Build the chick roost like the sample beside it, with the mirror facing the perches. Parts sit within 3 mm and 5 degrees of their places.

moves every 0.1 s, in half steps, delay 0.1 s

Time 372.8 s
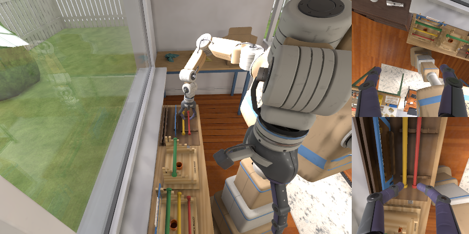C542 R512701475494600500600506499027t500478646i500522647e545593506 L533583291500600500470500595126t500575646i500426647e590523297

R517560555
R511564529e490526490
R504546510500500504500
R504524500
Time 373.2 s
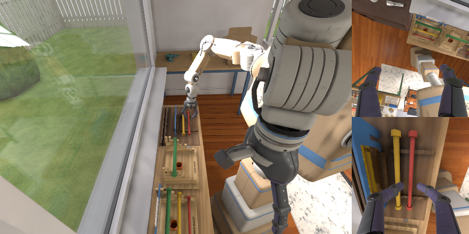C542 R515712486493600500600507499027t500478646i500522647e545596506 L533583291500600500470500595126t500575646i500426647e589524297

R504508498
hold
R502496498500500500500
hold
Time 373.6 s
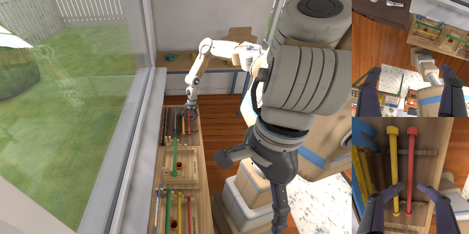C542 R515716486491600500600509499027t500478646i500522647e544598505 L533583291500600500470500595126t500575646i500426647e590524297

R502496498
R502502498t500502500i500497499
R500514496t500505498i500491497
R500522496t500502499i500497499
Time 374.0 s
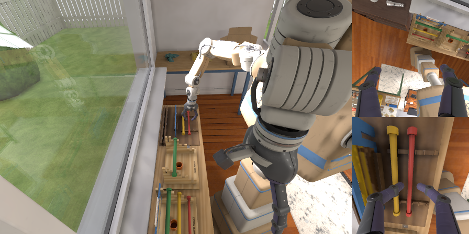C542 R515716486491600500600509499027t500478646i500522646e544598504 L533583291500600500470500595126t500575646i500426647e589524297

R500524498t500505499i500492498
R500518498t500499501i500501501
R502508498t500504500i500494499
Rt500499501i500501501
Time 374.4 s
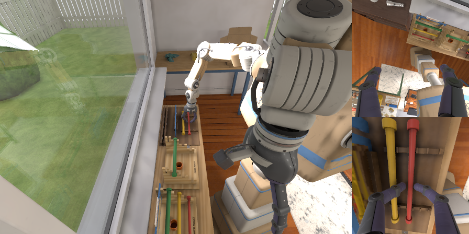C542 R514722485492600500600508499015t500483645i500515645e541602502 L533583291500600500470500595126t500575646i500426647e590524297

Rt500499501i500504502
Ri500505502
Rt500504500i500498501
Rt500505500
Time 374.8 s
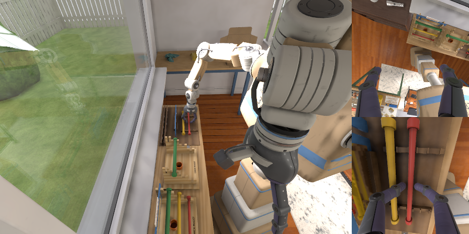C542 R514722485491600500600509499019t500482646i500517646e541602502 L533583291500600500470500595126t500575646i500426647e590524297

Ri500495500
Rt500504500i500495500
Rt500505500i500495500
Rt500501500i500499500
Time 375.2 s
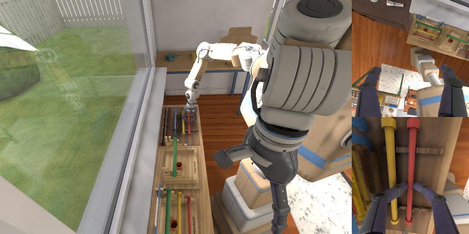C542 R514722485491600500600509499010t500486646i500513647e541602502 L533583291500600500470500595126t500575646i500426647e590524297

Rt500504498i500493497
Rt500508496i500486493
Rt500512494i500482491
Rt500511495
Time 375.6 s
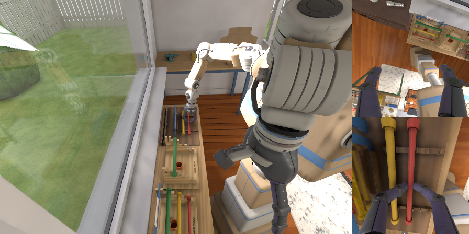C542 R514722485491600500600509499007t500488646i500511646e541602502 L533583291500600500470500595126t500575646i500426647e590524297

R502490498t500511495
R502480498
R502468500
R502454500
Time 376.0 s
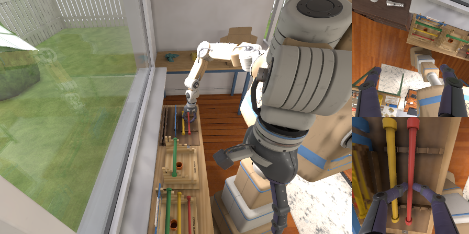C542 R514720485491600500600509499006t500488645i500511646e543600503 L533583291500600500470500595126t500575646i500426647e590524297

R504450498
R504460498
R502476500
hold
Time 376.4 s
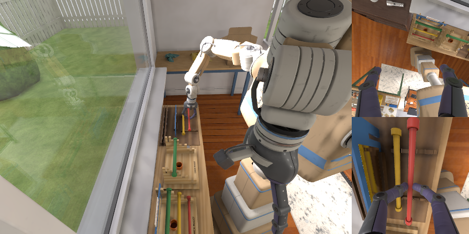C542 R514712485491600500600509499006t500488645i500511646e546596506 L533583291500600500470500595126t500575646i500426647e590524297

hold
hold
hold
R502482498
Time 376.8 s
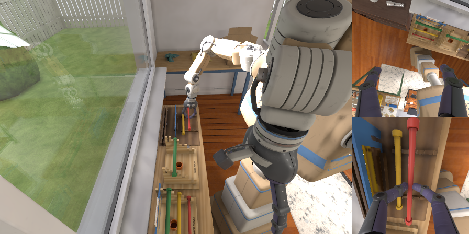C542 R514711485491600500600509499006t500488645i500511646e547596506 L533583291500600500470500595126t500575646i500426647e589524297

R502466492
R503448472
R504438448500500498500
R502448424
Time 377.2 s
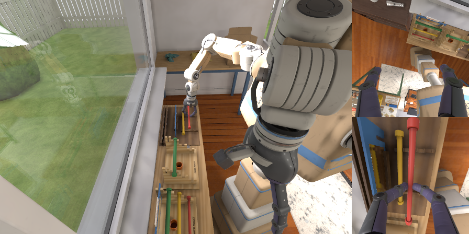C542 R514705483491600500600509499006t500488645i500511646e549594508 L533583291500600500470500595126t500575646i500426647e590524297

R501468404500500496500
R501484394
R503494394500500496500
R505496394500500496500
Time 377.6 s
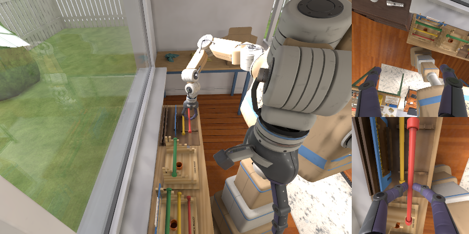C542 R514697460493600500600507499006t500488645i500511646e535596499 L533584291500600500470500595126t500575646i500426647e589524297

R505496394500500496500e424514418
R503496392500500496500
R503496394
R505496394500500496500
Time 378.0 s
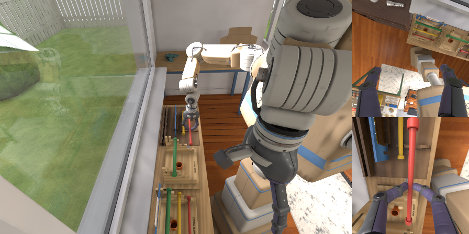C542 R514697440496600500600504499006t500488645i500511646e523598485 L533583291500600500470500595126t500575646i500426647e590524298

R505496394
R503498394500500498500
R503498394500500498500
R503498394500500496500e483508395
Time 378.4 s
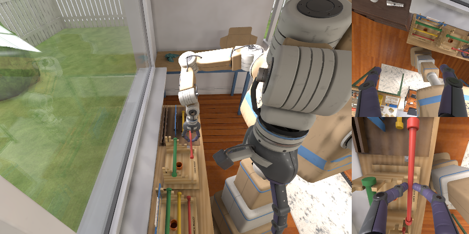C542 R514697417498600500600502499006t500488645i500511646e513602463 L533583291500600500470500595126t500575646i500426647e590524298

R505504402e491506402
R505532428
R504556454498500500500
R501552480
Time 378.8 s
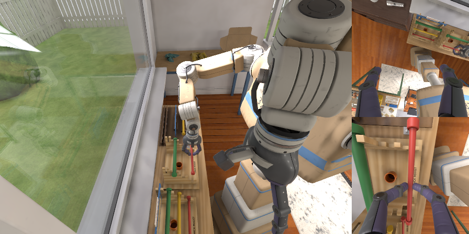C542 R514700396500600501600500498006t500488645i500511646e511605442 L533584291500600500470500595126t500575646i500426647e590523297

R502536496
R502516502
hold
R502498502
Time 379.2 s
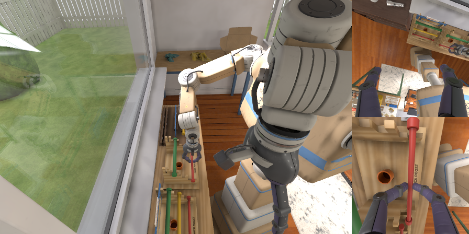C542 R514709393500600500600500499006t500488645i500511646e513611439 L533583291500600500470500595126t500575646i500426647e590523297

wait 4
R502496502
hold
R502498502
hold
hold
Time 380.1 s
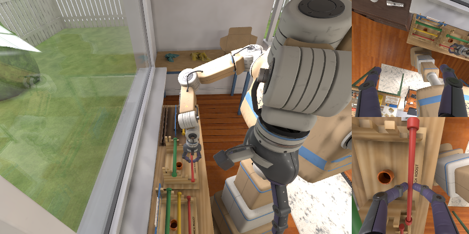C542 R513709393500600500600500499006t500488645i500511646e513611439 L533583291500600500470500595126t500575646i500426647e590523297

R502502502502500500500
R500508504
R500510502
R500512500
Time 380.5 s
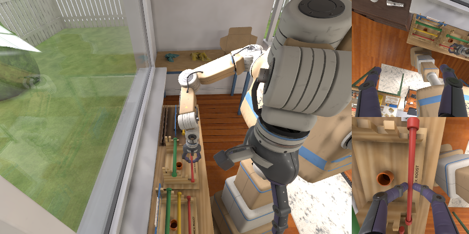C542 R513711394501600501600499499006t500488645i500511646e513612438 L533583291500600500470500595126t500575646i500426647e590524297

R502512500
R502512502
R504514502
R504514502
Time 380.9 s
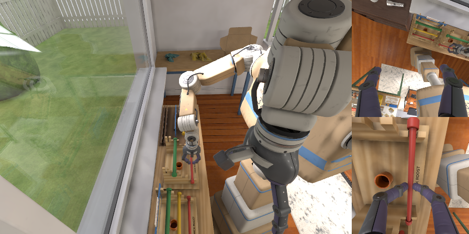C542 R513714394501600500600500499006t500488645i500511646e514613438 L533583291500600500470500595126t500575646i500426647e590523297

hold
R502500500
hold
hold
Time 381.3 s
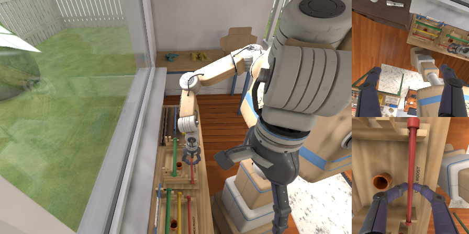C542 R513716394500600501600500499006t500488645i500511646e514615437 L533583291500600500470500595126t500575646i500426647e590524297

Rt500509496i500488495
Rt500503499i500496499
Rt500499500i500501500
Rt500497500i500503500
Rt500495500i500504500
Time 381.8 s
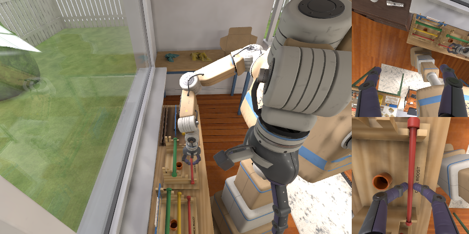C542 R513716394500600500600500499008t500488645i500513646e514615437 L533583291500600500470500595126t500575646i500426647e590524297

Rt500492500i500507500
Rt500494500
Ri500504500
R502494502
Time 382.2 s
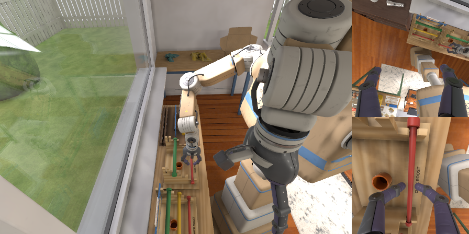C542 R513716394500600500600500499022t500480645i500519646e515615437 L533583291500600500470500595126t500575646i500426647e590523297

R502480502
R502462500
R502434502
R502414510
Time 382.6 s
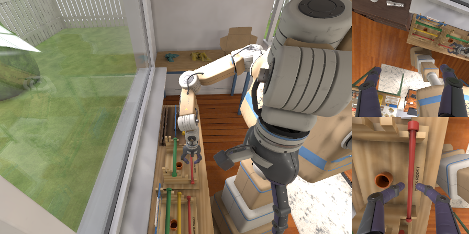C542 R513712394500600500600500499023t500479645i500520646e514613439 L533583291500600500470500595126t500575646i500426647e590523297

R498424546502500502500
R496448582500500506500e492458578
R493476604500500508500
R493498610500500508500
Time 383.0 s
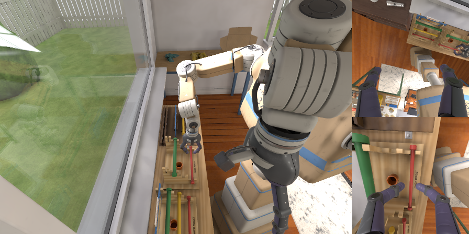C542 R512697406497600500600503499023t500479645i500520646e511602456 L533583291500600500470500595126t500575646i500426647e590524297

R493510612500500508500
R493514610500500510500
R493514608500500510500
R495514608500500510500
